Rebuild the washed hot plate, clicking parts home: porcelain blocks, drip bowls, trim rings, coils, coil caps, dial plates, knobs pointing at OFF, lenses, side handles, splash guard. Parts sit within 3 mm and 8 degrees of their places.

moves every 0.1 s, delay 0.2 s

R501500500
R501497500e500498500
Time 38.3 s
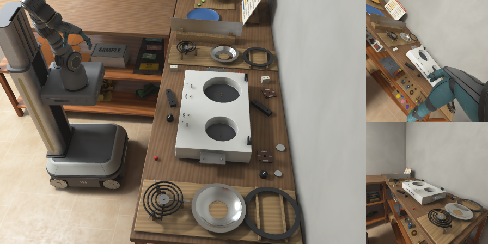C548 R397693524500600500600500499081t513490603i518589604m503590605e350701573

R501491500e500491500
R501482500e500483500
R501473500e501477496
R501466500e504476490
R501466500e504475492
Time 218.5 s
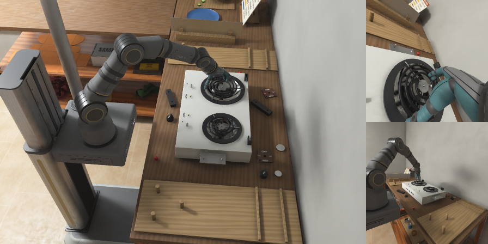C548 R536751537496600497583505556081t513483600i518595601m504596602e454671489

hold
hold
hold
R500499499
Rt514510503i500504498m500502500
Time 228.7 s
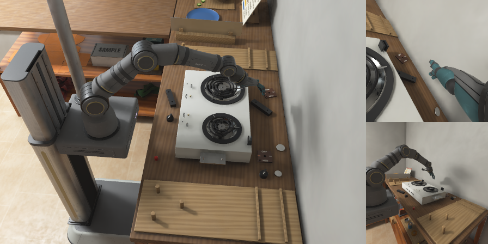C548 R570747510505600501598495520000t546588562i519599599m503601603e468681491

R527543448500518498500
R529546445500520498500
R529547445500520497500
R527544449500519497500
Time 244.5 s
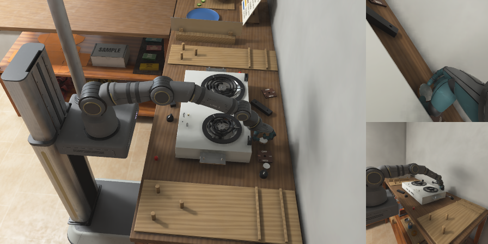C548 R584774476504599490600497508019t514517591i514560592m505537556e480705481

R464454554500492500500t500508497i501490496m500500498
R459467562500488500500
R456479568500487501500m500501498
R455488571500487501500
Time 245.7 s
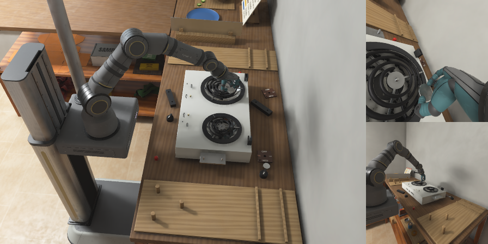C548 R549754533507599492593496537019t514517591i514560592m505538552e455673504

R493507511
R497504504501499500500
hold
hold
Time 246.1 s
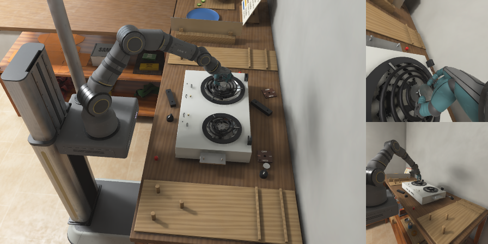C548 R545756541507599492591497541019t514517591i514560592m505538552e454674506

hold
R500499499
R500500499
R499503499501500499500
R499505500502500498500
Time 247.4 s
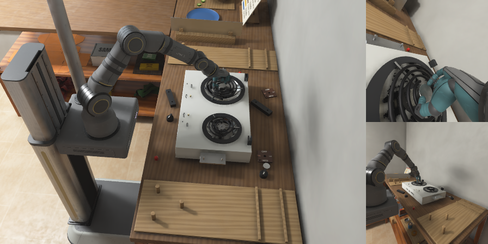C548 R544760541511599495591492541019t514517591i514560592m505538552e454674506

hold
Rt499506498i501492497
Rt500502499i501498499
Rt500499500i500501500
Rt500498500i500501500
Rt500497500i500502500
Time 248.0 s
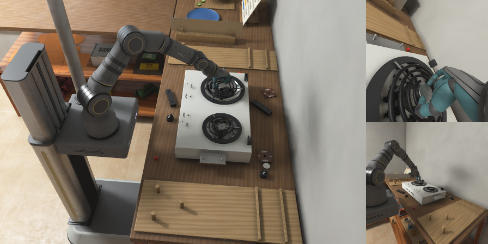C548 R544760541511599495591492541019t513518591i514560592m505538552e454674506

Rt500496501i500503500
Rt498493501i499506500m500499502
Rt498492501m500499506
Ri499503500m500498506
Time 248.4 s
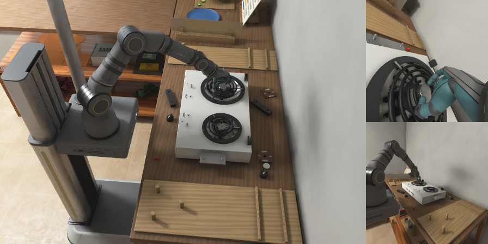C548 R544760541511599495591492541021t513517590i514563592m505538552e454674506

Rt500492500m500499506
R499499498t501493500m500500505
R499493499t501493500
R499485499
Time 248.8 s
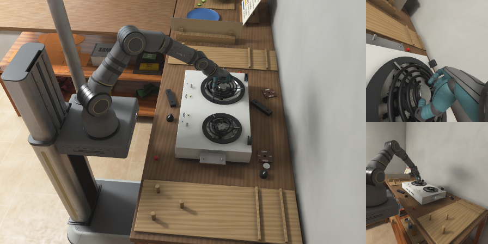C548 R544759541511599495591492541026t512513591i513567592m505536559e454674506

R500479499t501497499
R500478499t501504499
R500484499
Rt500504500
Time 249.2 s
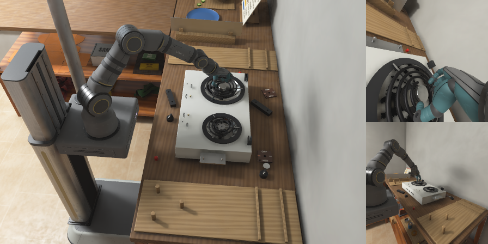C548 R544756541511599495591492541032t513507591i513567592m505537562e452672505

Rt500502500
hold
hold
hold
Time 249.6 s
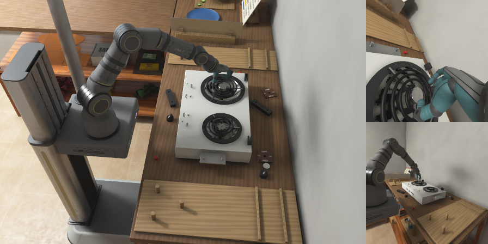C548 R544753541511599495591492541027t513512591i513567592m505537562e452671505

Rt505503501i500503501m500500502
Rt524515503i500517505m499501515
Rt540533497i502537500m498528540
Rt541549484i506543494m498572535
Rt521556472i507536487m499589509
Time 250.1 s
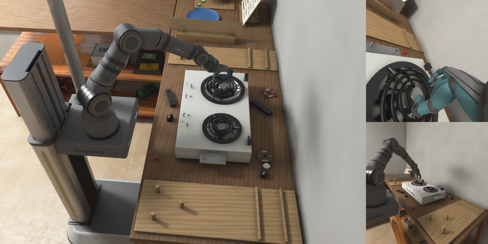C548 R544753541511599495591492541025t526518594i513576596m505536570e452671505

Rt496549472i507518489m500569485
Rt488530481i505508493m501525488
Rt492512492i502499501m500504497
Rt495497504i495479516m500477513
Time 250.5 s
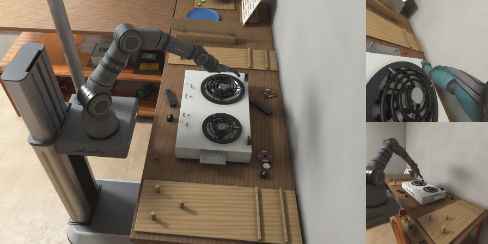C548 R544753541511599495591492541027t554582565i521618584m503624590e452671505

Rt494483510i492451524m500440510
Rt484470511i494430518m501419481
Rt474462502i498443507m502437463
Rt475467496i501467499m501469463
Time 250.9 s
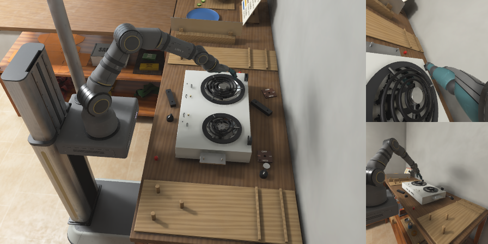C548 R544753541511599495591492541000t546576571i515589604m503585605e452671505

Ri500489498m501493482
Rt491489496i500496499m500498494
Rt497497498i500497499m500499496
R501500499501496502500t498498498i500495499m500500497
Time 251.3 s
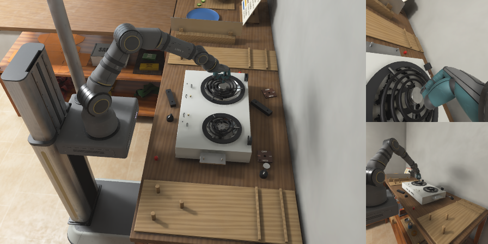C548 R544753541511599495591492541000t521540570i514545606m505537566e452671505

R501500498501491503500
R503501496502482506500
R503501495502473509500
R504503494503472509500
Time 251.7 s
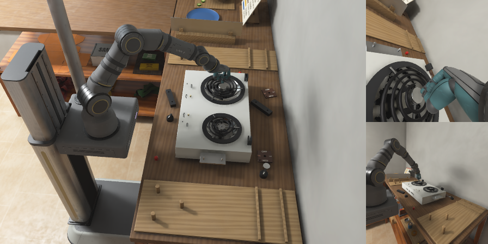C548 R544753541509600496589494546000t518537568i514540605m505537563e453671503

R504506495503477507500
R503509496503486504500
R501511498
R500512499
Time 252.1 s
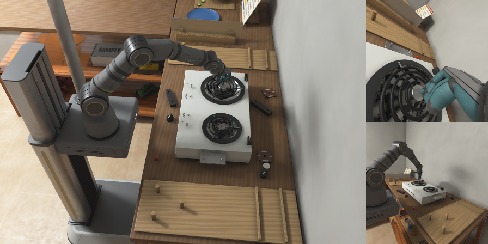C548 R545755540500600499573500569000t518537568i515539604m505537563e463676490

R500511499
R500514499
R499517499i500502501
R499515498
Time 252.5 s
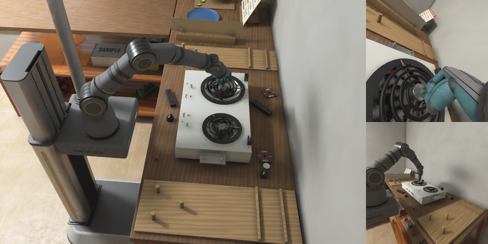C548 R545757540501600501571499570000t518537568i515538604m505537563e464677488

R498511498i499505502
R498502498
R498490498i499504501
R499481498i499505501
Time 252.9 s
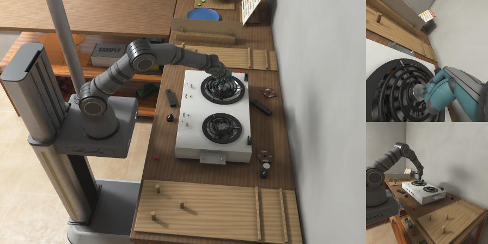C548 R545757540501600501571499570000t518537568i515537604m505537563e465677488

R500474499i499504501
R500476499i500502501
Ri500501500
Ri500501500
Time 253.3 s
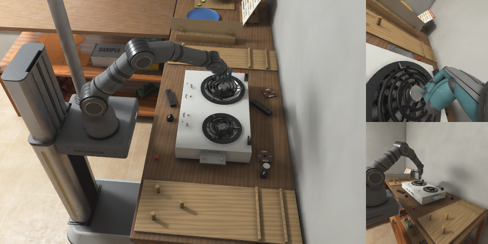C548 R545751540500600500571500570000t518537568i515539604m505537563e462675488

hold
Ri500499500
hold
Ri500500501
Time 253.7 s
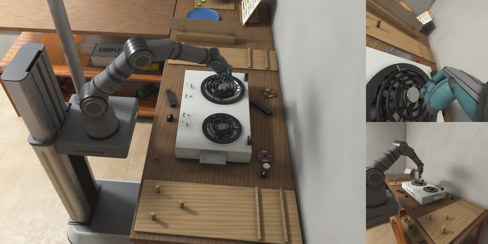C548 R545749540500600500571500570000t518537567i515540604m505537563e462674488

Rt499500502i499504501
Rt499498517i498517504
Rt497482533i498534503
Rt496462534i499544499
Rt497458521i500537496
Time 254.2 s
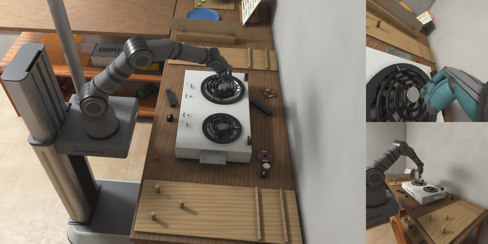C548 R545749540500600500571500570000t517537576i514547606m505537563e462674488

Rt498467506
Rt499482499
Ri500506498
hold
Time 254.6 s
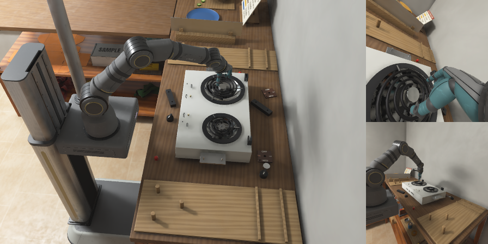C548 R545749540500600500571500570053t514495604i513584605m505537563e462674488

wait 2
R500498499i500499500
R501489497t500505501i500494500
R504479492501501500500t500509500i500489493
R514472476503508502500t500512495i500489491
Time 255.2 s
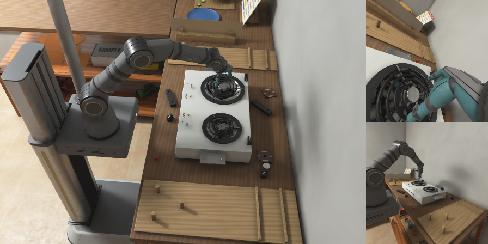C548 R545749540500600500571500570059t513490603i513585605m505537563e462674488

R525470458506517504500t500513488i500490486
R534471442508524505500t500511487i500491491
R540472432510528506500t500510491i500497495
R540474431510528505500t500504496i500497499
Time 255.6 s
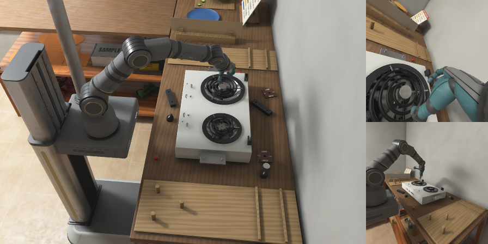C548 R550741532498600504578499563036t513505597i513570594m505537563e461673485

R537477435509526504500t500504498i500498500
R530482448507521503500i500499500
R522486461506515502500t500505499i500497499m500500499
R513492477504509501500t500501500i500499500m501500500
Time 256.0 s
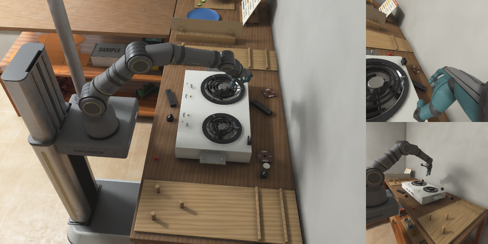C548 R562733512495599515593499538027t513512591i513566592m505537563e465676481

R506496488502505500500t500502500i501496499m500500499
R502498495t500499500i500500501m500500501
Ri500501500
hold
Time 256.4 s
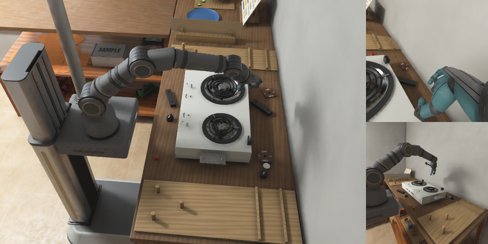C548 R566731505495598520596499528024t513514591i513565591m505537562e466677479

Ri500501500
Rm500500499 B500499500
B500490500
B500475500
B499460500
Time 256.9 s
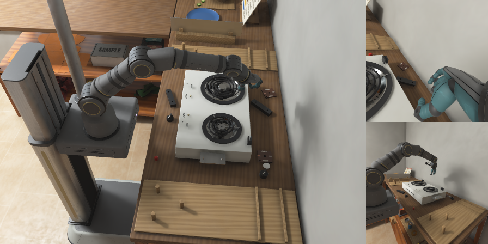C548 R566731505496598520596499527025t513514590i513565592m505537563e466677479

B499453500
B499456500
B500468501
B500485501
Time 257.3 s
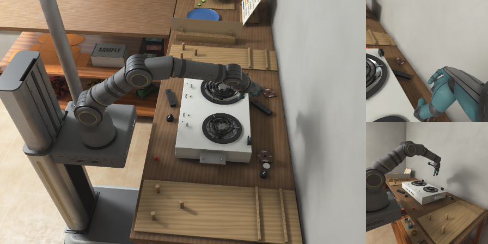C548 R564730487496598520596498527025t513514590i513565592m505537562e464677460

hold
hold
hold
hold
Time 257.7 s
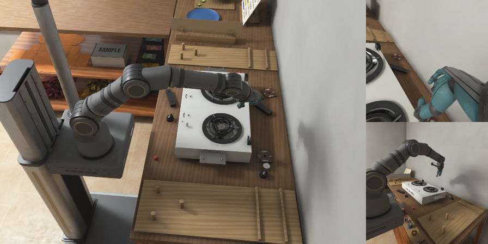C548 R564731481496598520596498527025t513514590i513565592m505537562e464677456

hold
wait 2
R500504499e500504500
R500511499e500512500
R500521499e500521500
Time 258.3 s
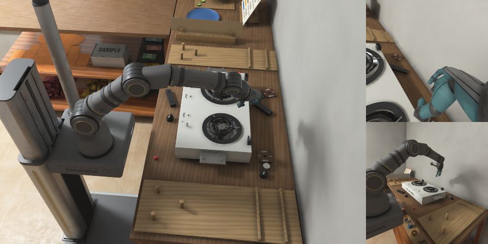C548 R564731482496598520596498527025t513514590i513565592m505537562e464677456

R500529499e500527500
R500534500e500529500
R500533500e500529500
R500530500e500529500
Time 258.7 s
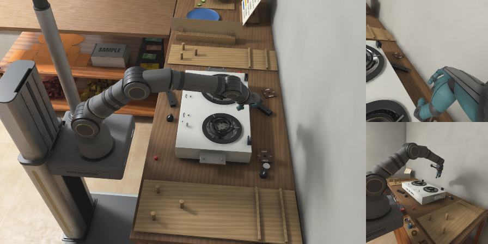C548 R564737482496598520596498527025t513514590i513565592m505537562e464684456

R500528499e500529500
R500524499e499528500
R500516499e499523500
hold
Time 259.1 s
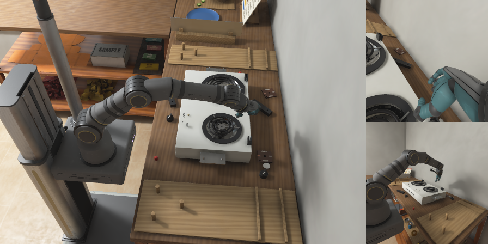C548 R564746482496598520596499527025t513514590i513565592m505537562e464691456

hold
hold
hold
R504502491501503500500
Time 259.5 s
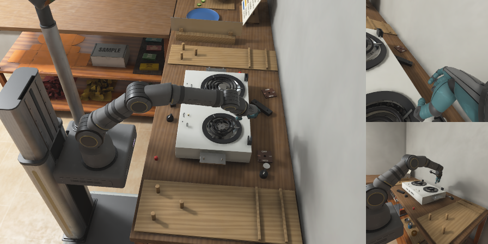C548 R564750482496598520596498527025t513514590i513565592m505537562e464697456

R510503481503507501500
R519504466505514501500
R527505453508519501500
R534507442509524500500
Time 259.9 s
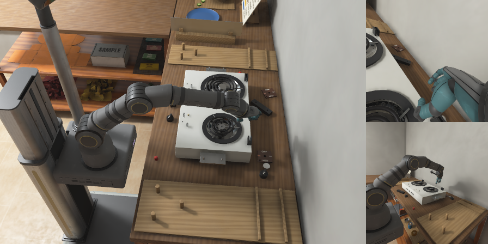C548 R565751479496598521597499524025t513514590i513565592m505537562e464698456

R537511436511527499500
R537522435511528498500
R533534441510526498500
R525544455507519498500
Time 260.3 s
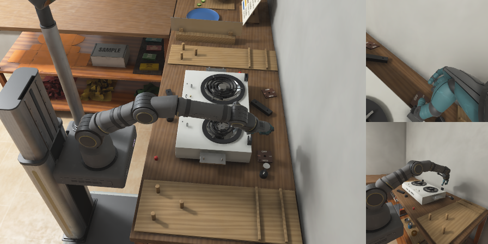C548 R576753462503595531600498498025t513514590i513565592m505537562e469705451

R517549469
R510543483502505499500
R505533491
R502520496
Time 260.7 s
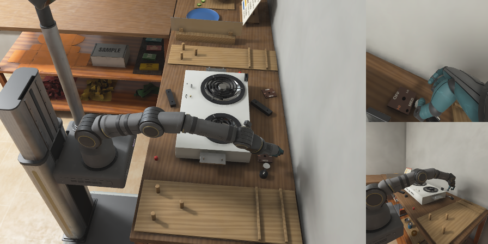C548 R584766449511592537598497479025t513514590i513565592m505537562e475717447

R500510499
hold
hold
hold
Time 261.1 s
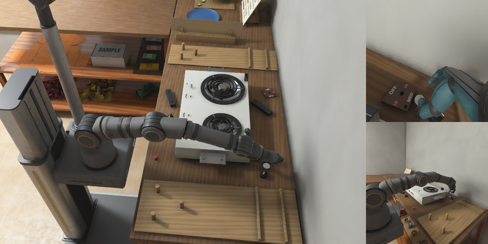C548 R585773447511592537597497478025t513514590i513565592m505537562e476722445

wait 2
R500509499
R500518499
R500524499500501500500
R500523499
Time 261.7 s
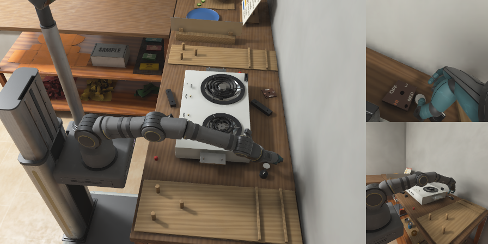C548 R585774447511592537597497478025t513514590i513565592m505537562e476722445

R499521500
R499519499
R499513500
R500507499
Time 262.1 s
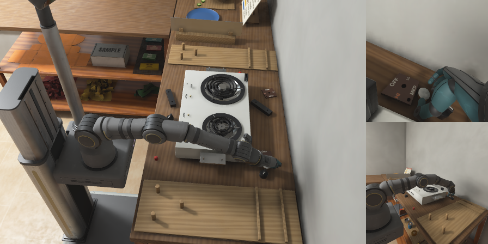C548 R584782447512592537597497477025t513514590i513565592m505537562e477725445

hold
hold
hold
Rt500502500i500497500
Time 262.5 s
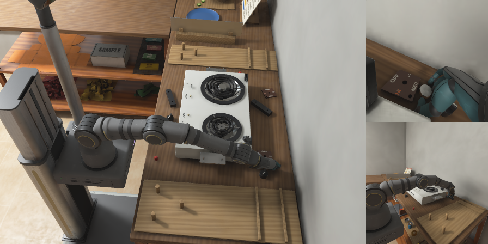C548 R584784447512592537597497477025t514513590i513565592m505537562e477725445

Rt500504500i500495500
Ri500495500
Ri501495500
Rt500503500i501495500
Ri501495500
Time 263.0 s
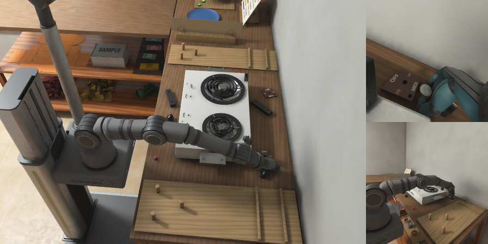C548 R584784447512592537597497477020t514516590i514560592m505537562e477726445

Rt500502500i501495500
Rt500503500i500495500
Rt500501500i500498499
Rt500505499i501496497m500500498
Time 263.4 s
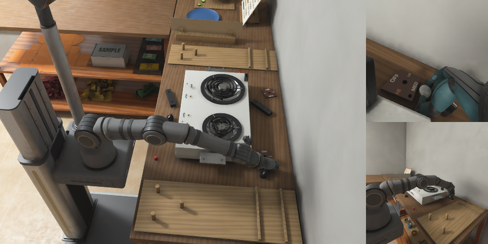C548 R584784447512592537597497477015t514518590i515555592m505537562e477726445

Rt500508498i502492496m500500497
Rt500505498i501495497
R500500500t499503499i500495498m500500497
R500496500t499504498i500494497
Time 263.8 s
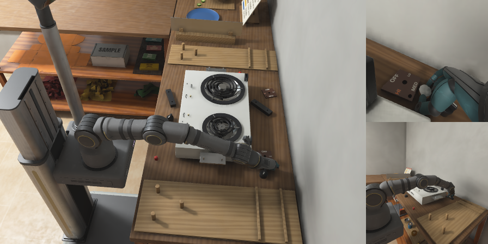C548 R584784447512592537597497477014t515520591i515556591m505537560e477726445

R500491500t499501499i500496499m500500497
R500484500
R499477500m500500497
R498464501t500503499i501494499
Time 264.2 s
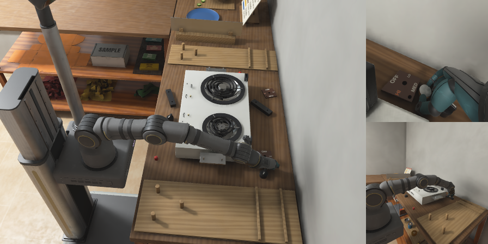C548 R585782447512592537597497477014t514520590i514556591m505537557e477725445

R495452504m500500498
R487440510500499500500
R476434517500496500500
R463439527500487500500
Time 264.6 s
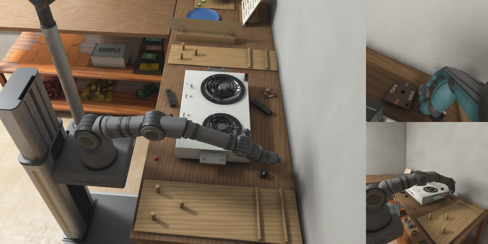C548 R583769448512592537597497477013t515521591i514555592m505537554e475717446

R452450536500477500500
R443466543500471501500t499504498i501493497m500501499
R437480548500468501500t499505497i501492496
R434490551500469501500t500506497
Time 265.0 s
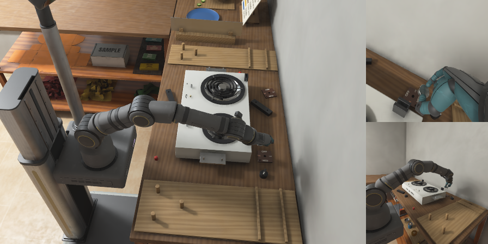C548 R570753458505592539600497495013t515521591i514555593m505537554e465700446

R434497551500469500500t500507497i502490496
R439504547500472500500t500508497i502489495
R447511541500475500500t500508496
R462517529500483501500
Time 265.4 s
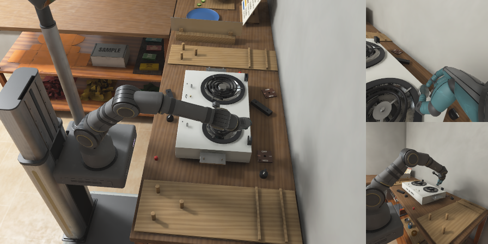C548 R550751473493592538596497526013t515521591i514555593m505538553e454689445

R476519518501490501500
R488514508
Rt499505497i501492496
Rt499503498i501494497
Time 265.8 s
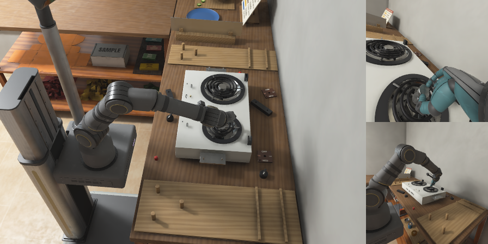C548 R540756481487592537592497540013t515521591i514555593m505538553e450687445

hold
hold
R500501500
R500503500499500501500
R500505500
